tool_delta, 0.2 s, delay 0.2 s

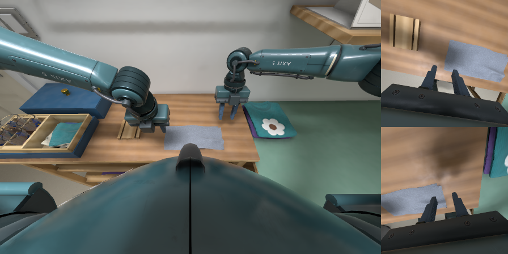R 147 394 342, 0 98 -22, 100 0 1, 37. L -116 363 254, 0 98 20, 100 0 1, 37. Base. Head 0 54. Camera 474, 0 81 59, 100 0 0

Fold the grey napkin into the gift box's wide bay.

R500482500499500500500 L497502506500500500500 B500500500
